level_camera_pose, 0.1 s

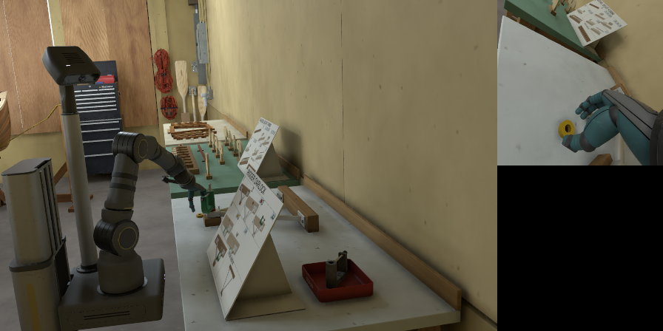R -223 549 1812, 1 100 0, 68 -1 73, 41, tips 13 13 104, 18 66 106, 3 66 105. Base. Camera 587, -1 21 98, 100 6 0
R444637703501600500568499573041t500500500i500500500m500500500 B500500500

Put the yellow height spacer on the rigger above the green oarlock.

R445642703500600499569500572035t500504500i500497500m500499500
